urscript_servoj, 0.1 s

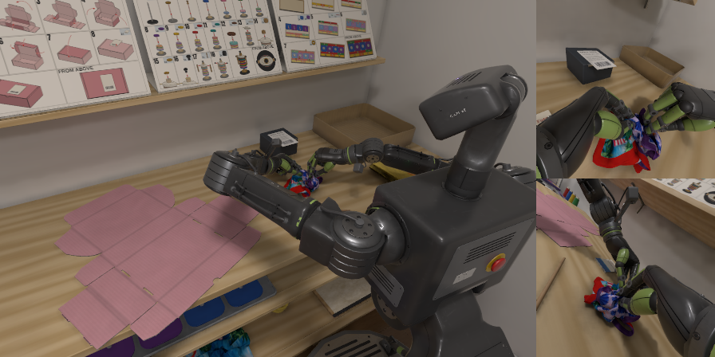R joints 55 36 -61 107 45 -44 22, 536 -9 808, 30 31 -90, 63 64 44, 0, tips 15 42 125, 25 50 126, 6 51 126, -10 37 59, -22 42 51. L joints 96 30 -125 73 11 28 146, 574 26 803, -31 -76 -57, -93 38 0, 0, tips 16 -41 124, 24 -51 125, 6 -49 123, -9 -37 59, -21 -38 54. Torso joints 264. Base. Camera -291 546 1466, 75 -34 -57, -40 -91 2
servoj([0.9607, 0.6208, -1.0567, 1.8682, 0.7857, -0.7642, 0.3804]) # right
rq_move(255) # right
set_thumb([0.015, 0.042, 0.125]) # right
set_index([0.025, 0.050, 0.126]) # right
set_middle([0.006, 0.051, 0.126]) # right
set_ring([-0.010, 0.037, 0.059]) # right
set_little([-0.022, 0.042, 0.051]) # right
servoj([1.6735, 0.5281, -2.1798, 1.2821, 0.1938, 0.4924, 2.5538]) # left
rq_move(255) # left
set_thumb([0.016, -0.041, 0.124]) # left
set_index([0.024, -0.051, 0.125]) # left
set_middle([0.006, -0.049, 0.123]) # left
set_ring([-0.009, -0.037, 0.059]) # left
set_little([-0.021, -0.038, 0.054]) # left
set_torso([0.264])
set_base([0.000, 0.000, 0.0000])

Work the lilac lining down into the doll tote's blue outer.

servoj([0.9581, 0.6148, -1.0560, 1.8631, 0.7779, -0.7588, 0.3809]) # right
set_thumb([0.021, 0.086, 0.097]) # right
set_index([0.016, 0.028, 0.114]) # right
set_middle([0.003, 0.030, 0.111]) # right
set_ring([-0.010, 0.037, 0.060]) # right
set_little([-0.021, 0.041, 0.051]) # right
rq_move(254) # left
set_thumb([0.021, -0.081, 0.099]) # left
set_index([0.017, -0.029, 0.114]) # left
set_middle([0.004, -0.032, 0.113]) # left
set_ring([-0.010, -0.038, 0.058]) # left
set_little([-0.020, -0.038, 0.054]) # left
